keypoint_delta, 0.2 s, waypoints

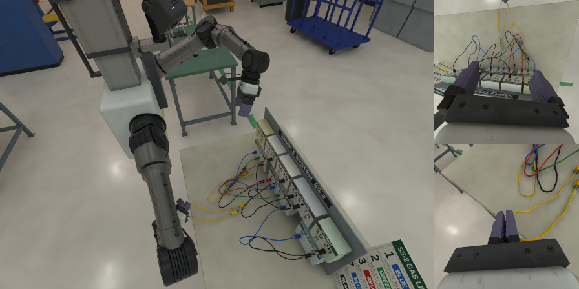R -211 954 454, 44 47 76, 87 0 -50, 4. L 63 509 640, -27 92 -29, -8 28 96, 94. Base. Camera 1033, -5 74 67, 100 6 0

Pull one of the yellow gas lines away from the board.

R486514457496500503503500498 L500500500 B500500500
